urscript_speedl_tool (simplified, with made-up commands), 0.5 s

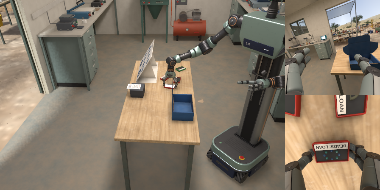R 206 1139 1815, 0 100 0, 94 0 -33, 85, tips 0 -54 145, 12 48 147, -12 48 146. L 611 811 1267, -99 0 -13, -12 28 95, 115, tips 0 67 145, 12 -66 146, -12 -66 146. Base. Camera 1955, -2 56 83, 100 4 0

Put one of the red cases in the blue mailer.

right: speedl(in_tool([-0.033, 0.034, -0.111, 0.05, 0.12, 0.01]), a=5)
right: rq_move(114)
right: set_thumb([0.000, 0.000, 0.000])
right: set_index([0.000, 0.000, 0.000])
right: set_middle([0.000, 0.000, 0.000])
left: speedl(in_tool([0.000, 0.001, 0.000, 0.00, 0.00, 0.00]), a=5)
left: rq_move(20)
left: set_thumb([0.000, 0.000, 0.000])
left: set_index([0.000, 0.000, 0.000])
left: set_middle([0.000, 0.000, 0.000])
set_base([0.000, 0.000, 0.000])
